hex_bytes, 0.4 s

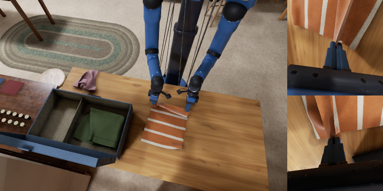R 58 1067 531, -6 99 -10, -26 -11 -96, 3. L 282 1070 475, -13 88 -45, 23 47 85, 3. Base. Camera 1170, -1 88 48, 100 1 0

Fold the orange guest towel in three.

8037FD810800800800FFF802802807800800800FF5800800800
